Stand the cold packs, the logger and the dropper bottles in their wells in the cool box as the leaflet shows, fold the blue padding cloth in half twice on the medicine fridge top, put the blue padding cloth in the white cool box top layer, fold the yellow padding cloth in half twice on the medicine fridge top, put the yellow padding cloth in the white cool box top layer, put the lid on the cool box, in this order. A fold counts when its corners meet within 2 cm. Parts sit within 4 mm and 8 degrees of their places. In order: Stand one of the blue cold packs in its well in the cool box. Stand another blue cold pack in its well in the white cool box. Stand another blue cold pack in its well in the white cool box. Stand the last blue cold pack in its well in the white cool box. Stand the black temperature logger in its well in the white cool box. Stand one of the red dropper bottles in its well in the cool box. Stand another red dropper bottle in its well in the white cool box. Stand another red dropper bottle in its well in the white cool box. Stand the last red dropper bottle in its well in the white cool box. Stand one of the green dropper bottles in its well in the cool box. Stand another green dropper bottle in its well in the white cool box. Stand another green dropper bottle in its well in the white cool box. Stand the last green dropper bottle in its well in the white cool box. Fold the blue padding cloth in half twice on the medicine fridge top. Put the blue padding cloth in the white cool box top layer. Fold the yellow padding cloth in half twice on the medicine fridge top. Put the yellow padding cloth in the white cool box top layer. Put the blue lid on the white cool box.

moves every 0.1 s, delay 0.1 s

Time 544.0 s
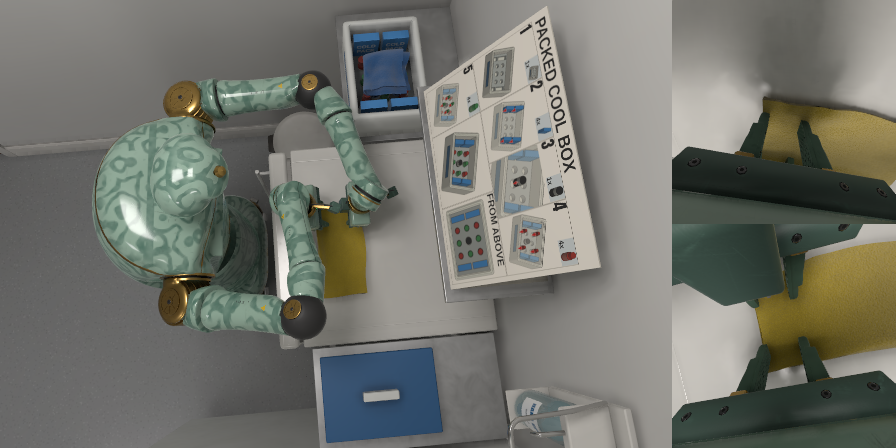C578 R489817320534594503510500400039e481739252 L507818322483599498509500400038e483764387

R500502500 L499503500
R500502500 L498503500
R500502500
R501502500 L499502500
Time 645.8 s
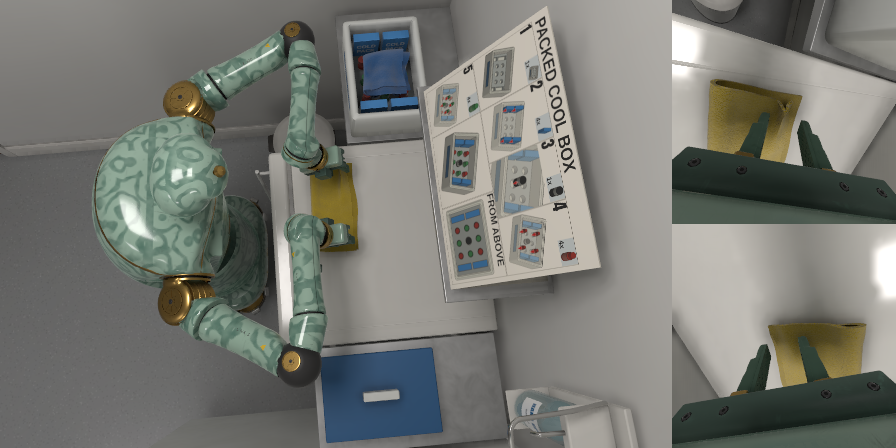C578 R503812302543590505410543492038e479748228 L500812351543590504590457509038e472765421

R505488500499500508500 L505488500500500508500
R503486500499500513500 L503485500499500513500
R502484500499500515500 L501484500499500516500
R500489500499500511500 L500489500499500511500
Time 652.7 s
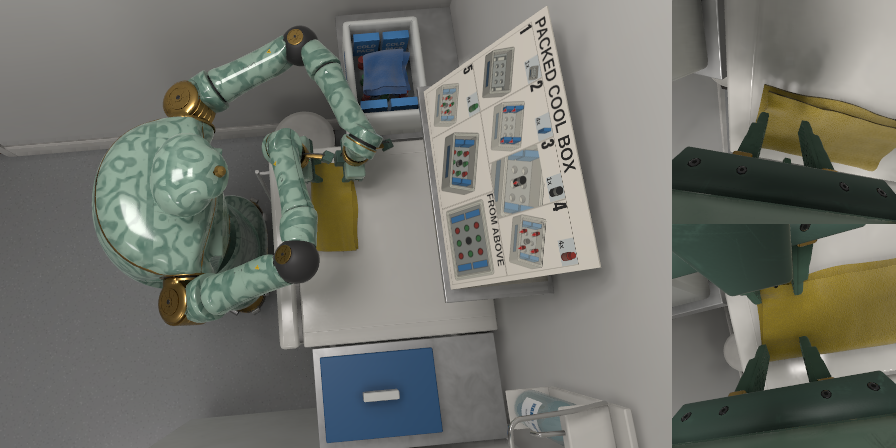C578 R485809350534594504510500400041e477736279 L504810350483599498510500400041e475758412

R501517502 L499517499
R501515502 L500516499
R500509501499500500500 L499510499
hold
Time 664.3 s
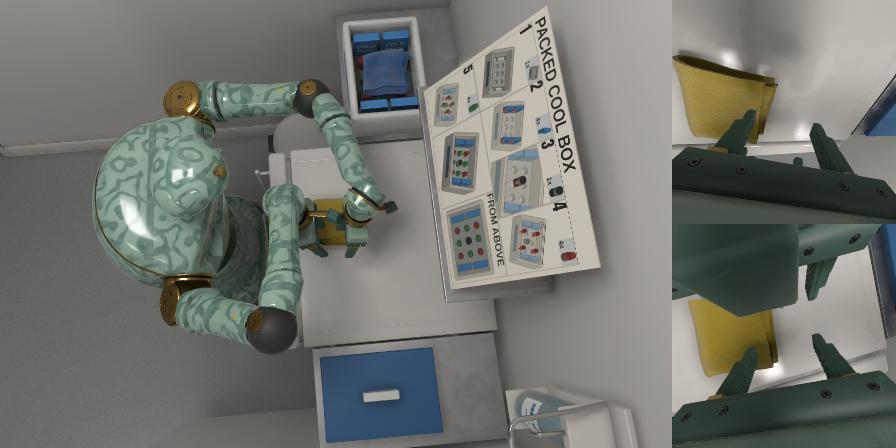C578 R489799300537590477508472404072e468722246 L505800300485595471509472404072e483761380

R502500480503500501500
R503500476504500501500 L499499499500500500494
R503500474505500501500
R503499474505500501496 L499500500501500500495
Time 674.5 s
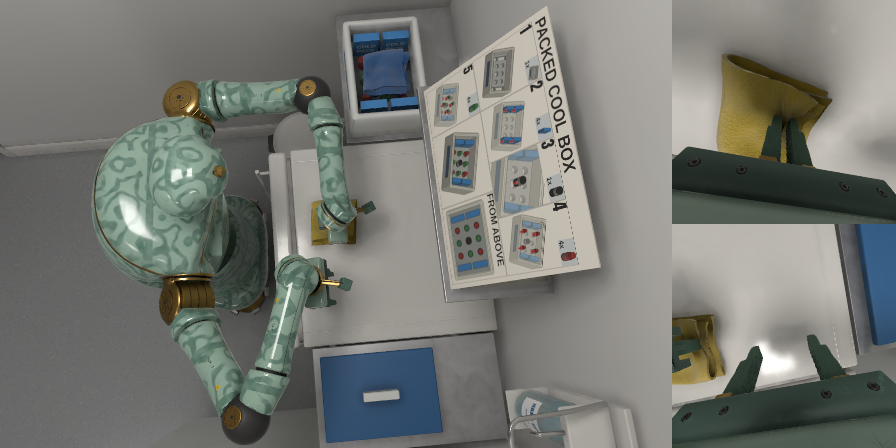C578 R494799270532595495510491401060e454741204 L498817312500600501510501401008e483761381

L499499500499501501497
L500499500
L500498500
L499497500
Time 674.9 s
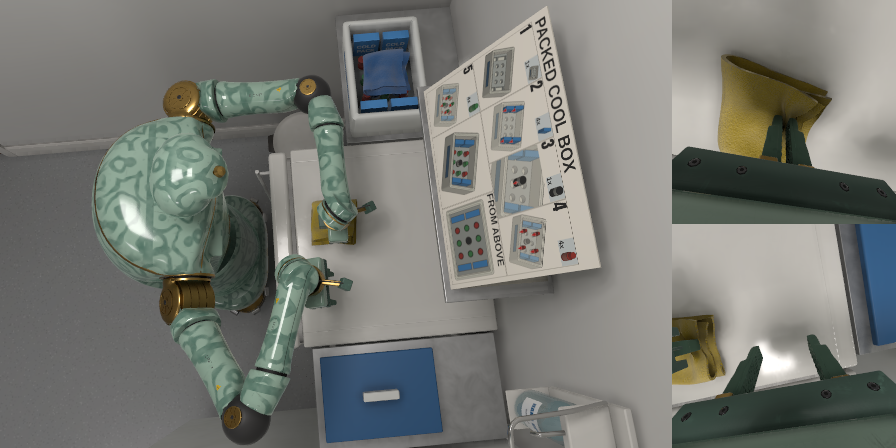C578 R494799270532595495510491401060e454741204 L498816312499600499509499400007e483761382

L499497500
L499497500
L500496500
L500495500
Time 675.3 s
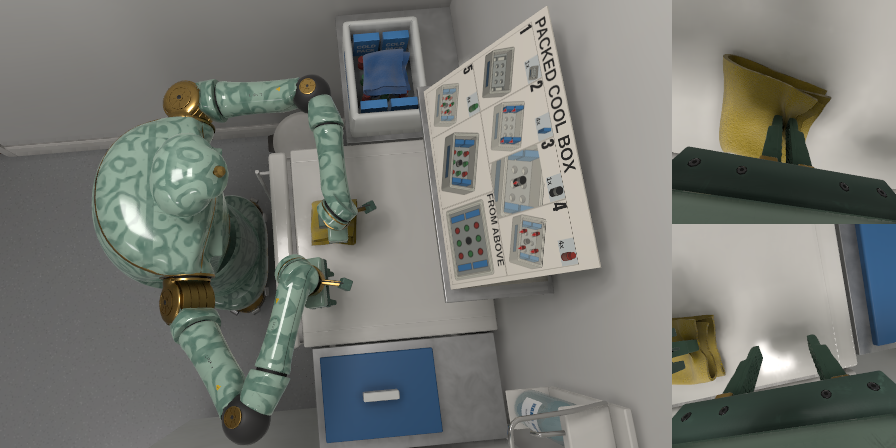C578 R494799270532595495510491401060e454741204 L498815312499600499509500400007e482760382

L499494500
L499494500
hold
hold
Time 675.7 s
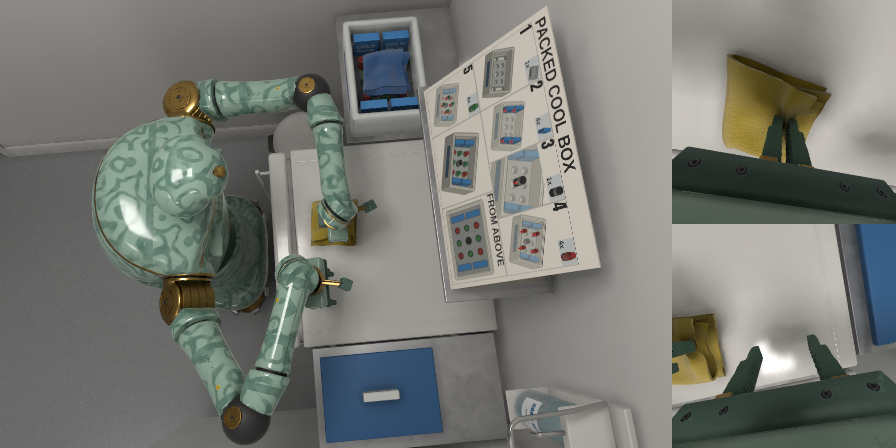C578 R494799270532595495510491401060e454741204 L498813312500600499509499400007e482759382

hold
L500497499
L500495498501499499500
L500496498
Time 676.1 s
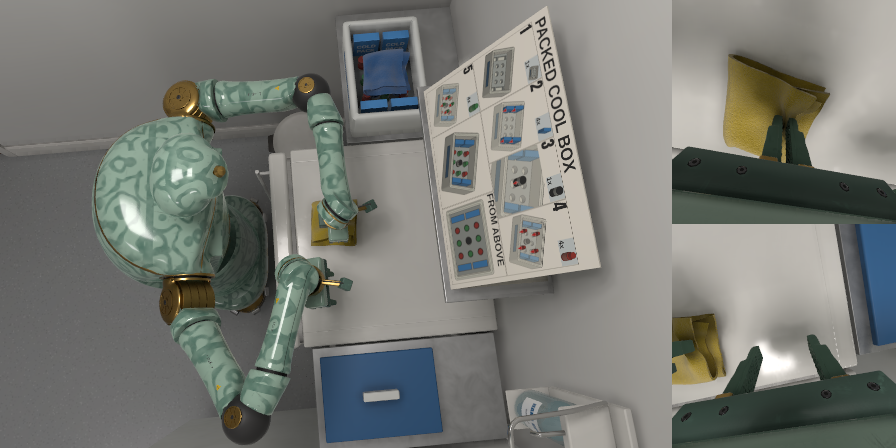C578 R494799270532595495510491401060e454741204 L498813312499600499509499400007e482759382

L500498498
hold
L499500498
hold
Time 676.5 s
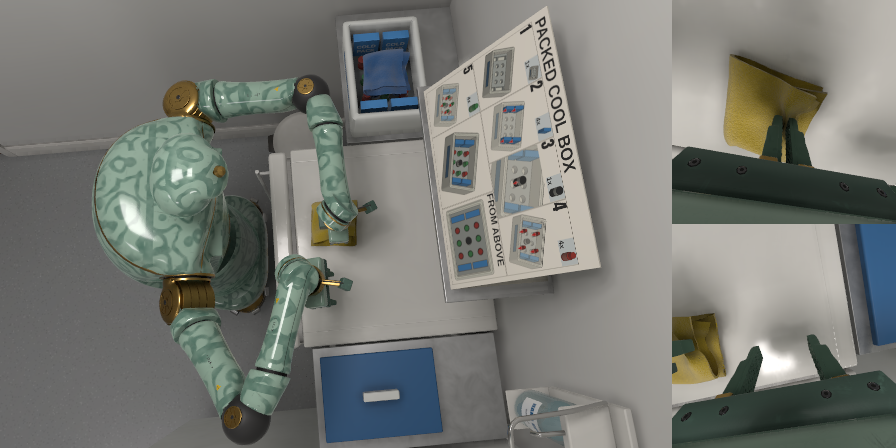C578 R494799270532595495510491401060e454741204 L499812311500600500510500400007e482758380

hold
hold
L500502500
L500505499
L500507499
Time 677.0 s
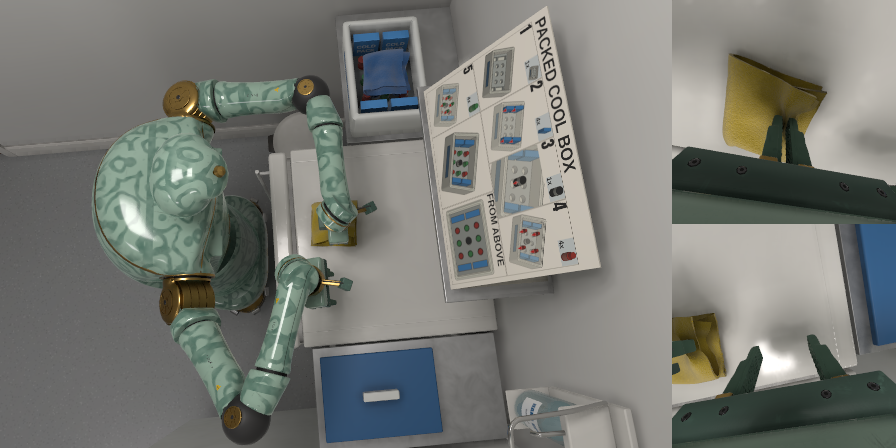C578 R494799270532595495510491401060e454741204 L499812310500600500509500400007e482758380

L500508499
L499507500499500500500
L499505500499500500506
L500503499
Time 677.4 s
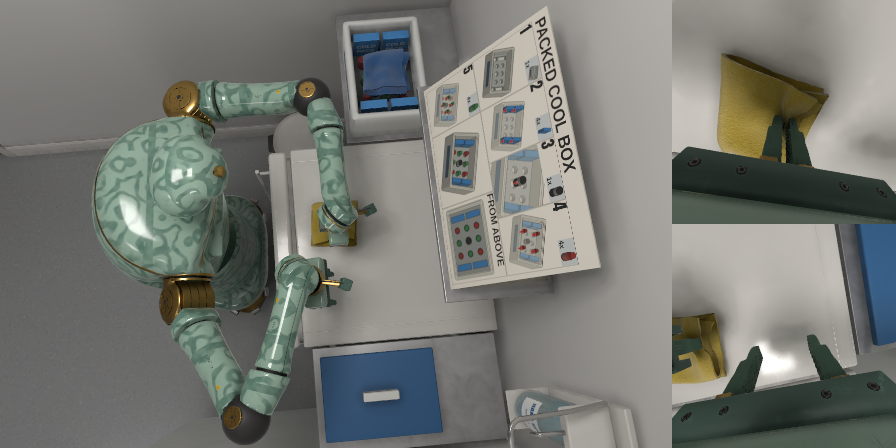C578 R494799270532595495510491401060e454741204 L499815310500600500509500400007e482760380

L500501497500500500505
L500500496
L500500497500500500505
L500500497
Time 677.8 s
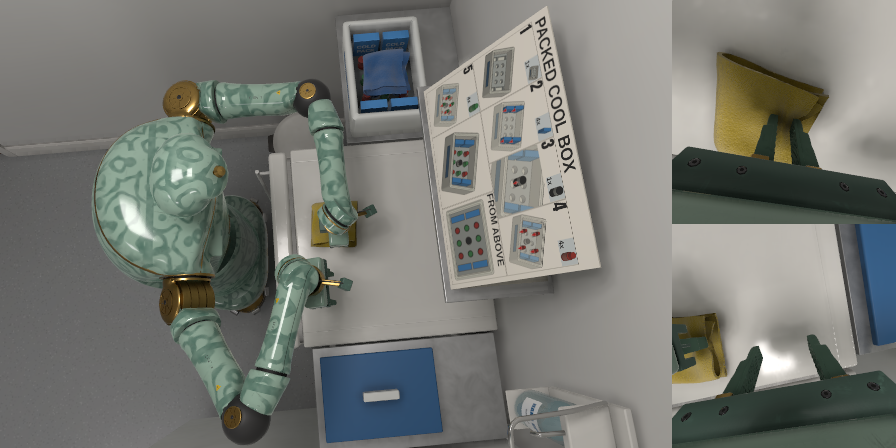C578 R494799270532595495510491401060e454741204 L499816309500600500509500400018e483761379

L499500497500500500505
L499500497
L500500497
hold
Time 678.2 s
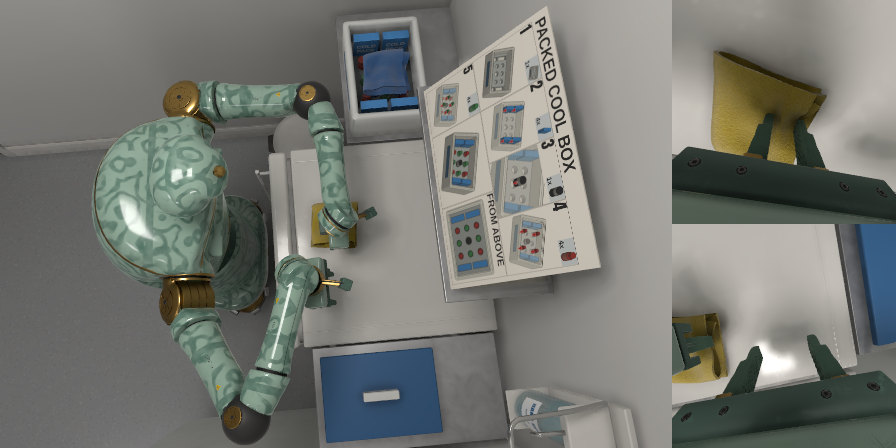C578 R494799270532595495510491401060e454741204 L499816308500600500509500400028e483761378

hold
L499499499
L499497499500500500503
L499494500
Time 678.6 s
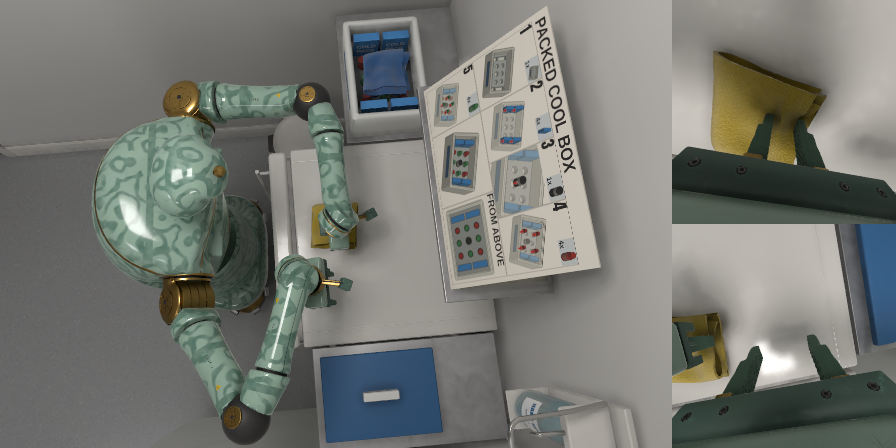C578 R494799270532595495510491401060e454741204 L499816307500600500509500400028e482761377

L500490500
L500486501
L499483502500500500509
L499482503
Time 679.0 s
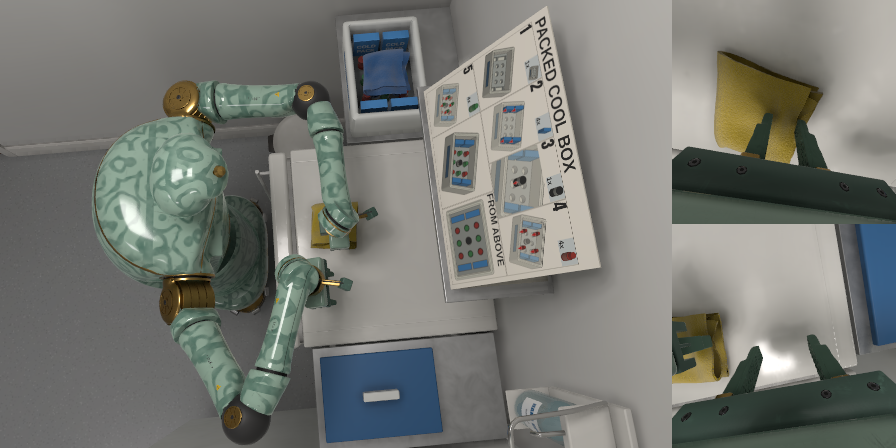C578 R494799270532595495510491401060e454741204 L499812307500600500509500400031e482758377

L499483504
L499489503
hold
hold
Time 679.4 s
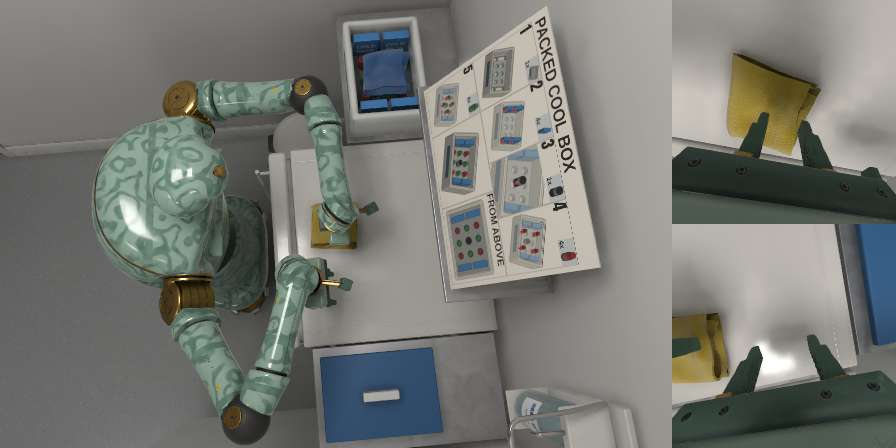C578 R494799270532595495510491401060e454741204 L499806308500600500509500400040e481754378

hold
R501497493502504500500 L499499500500500500510
R503495484504508499500
R506493474506512499500e483519479
R508491469508515499500e480524477
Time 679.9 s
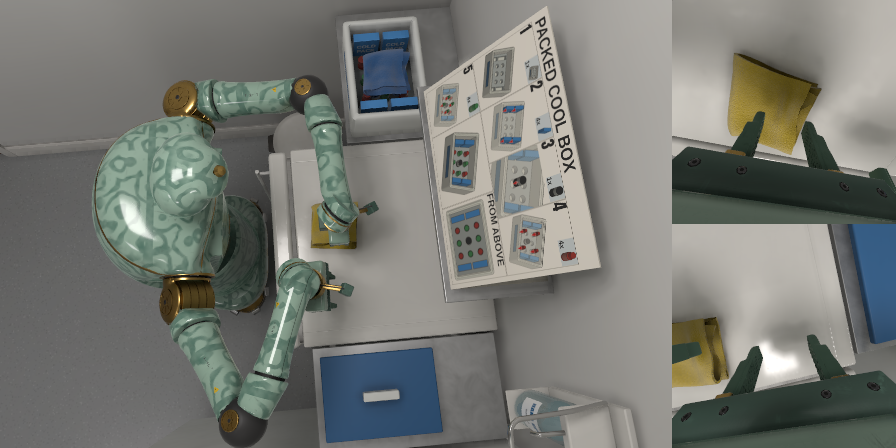C578 R495798268532595495506493400060e452742201 L499806309500600500509500400050e481754378

R508491466509517499500 L500500500
R508490466509518499500
R509491467508517499500e481522484
R509492469508517498500 L499500500500501500500
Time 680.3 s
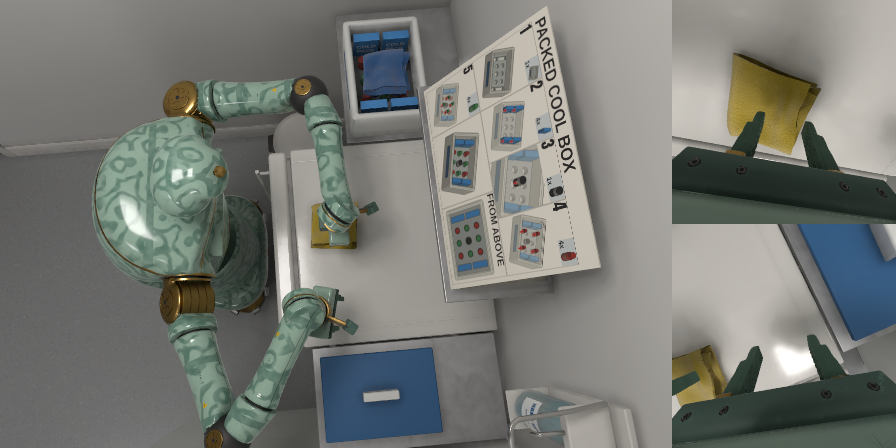C578 R499794253532595501481507402060e443752192 L499806308500600500509500400050e481754378

R508494474507518499500 L500500500500504500500
R506495480507518500500 L499500499500507500500
R505496484506518500500 L499500498500511500500
R505497485506518500500 L499500498500514500500
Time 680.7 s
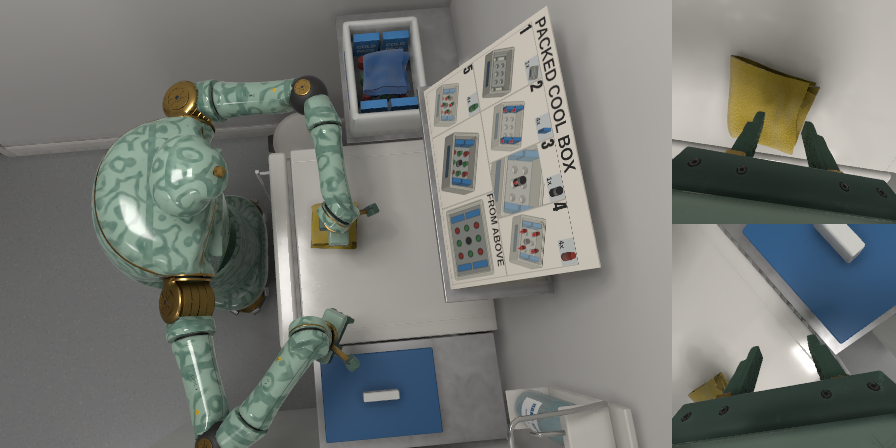C578 R503792242534594503457518412060e437758188 L499806308500600500504500400050e481754378

R506497486506518500500 L499500497500516500500
R506498487506518500500 L499500497500516500500
R505498488506518500500 L499500497500516500500
R505498488507518500500 L499500498500515500500
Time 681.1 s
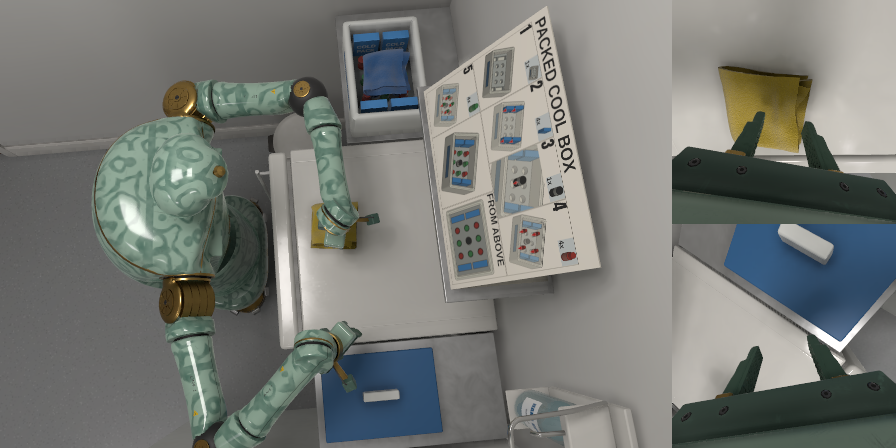C578 R505791236534594503436525428060e436760187 L499806307500600500482500402050e481753376

R505498488507518500500 L499500498500515500500
R505498487506518500500 L499501497500516500500
R505498487506517500500 L499501497500516500500
R505498488506518500500 L499500497500516500500
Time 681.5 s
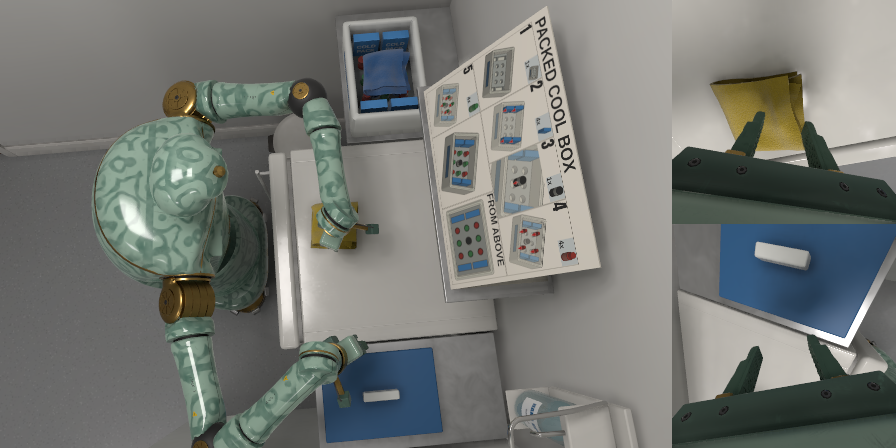C578 R508790231534594503419531450060e435762186 L499807306500600500460500408050e480753375

R505498488506518500500 L499500497499515500500
R505498488506518500500 L499500497499515500500
R505499488506518501500 L499500498500516500500
R505499488507518501500 L499500498500516500500
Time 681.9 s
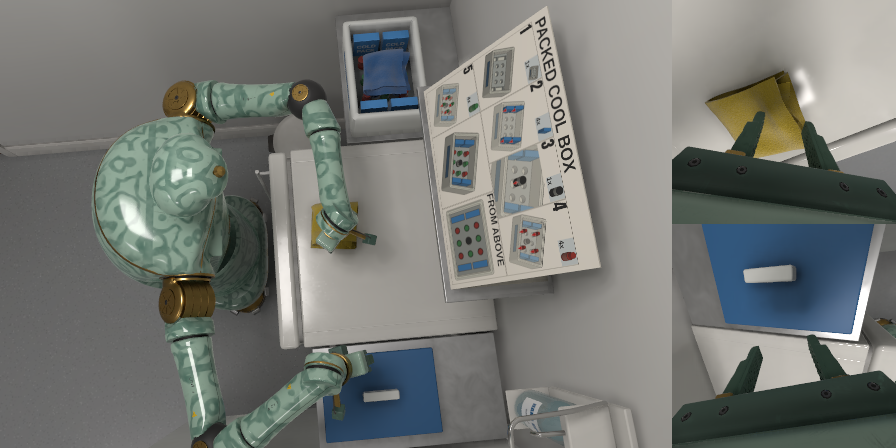C578 R510790226534594503409534476060e434762186 L498807304500600500440500420050e480752374

R505499488507518500500 L499500497500515500500
R505499489506518500500 L499500497500515500500
R505499490506517500500 L499500497500516500500
R504499490506517500500 L499501498500516500500
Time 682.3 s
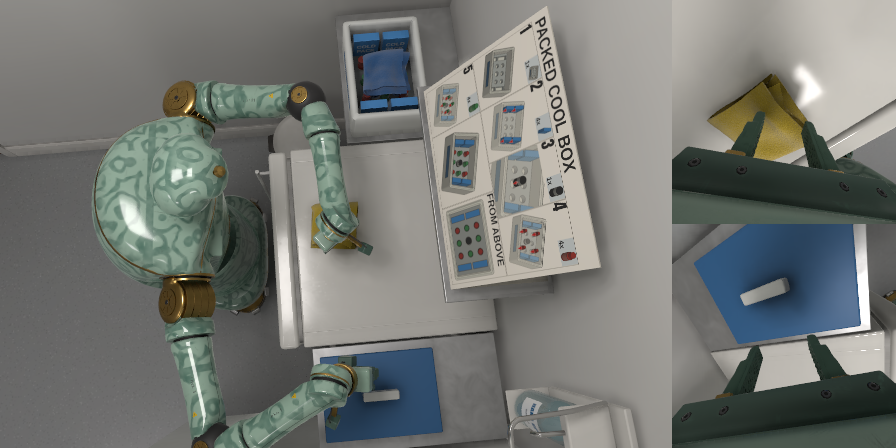C578 R513790221534594503406533504060e435763186 L498807303500600500423500436050e480751373

R503500490506518500500 L499501497500515500500
R503501491506518500500e499498501 L499500497500515500500
R504501492506518500500 L499500497500516500500
R504500492506518500500 L499500498500516500500
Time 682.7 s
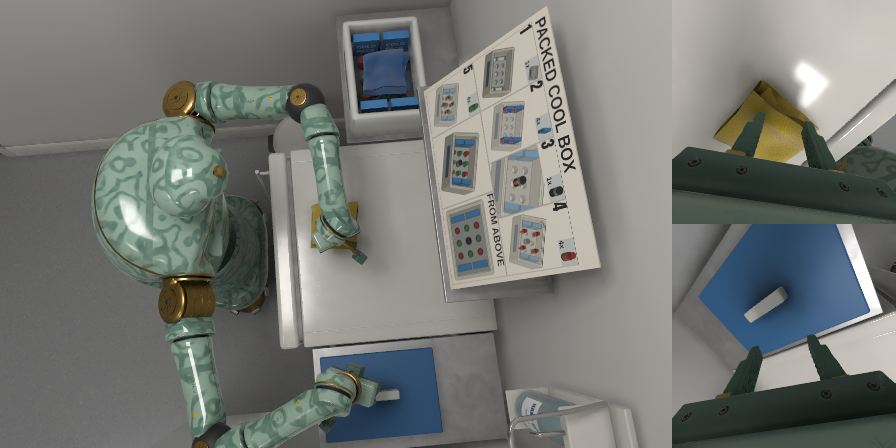C578 R515790216534594503410531531060e434763186 L498808302500600500411500455050e479751371

R503501492506518500500 L499500498500516500500
R503502493507518500500 L499500497500515500500
R503502493507518500500 L499500497500515500500
R503502493506517500500 L499500497500515500500
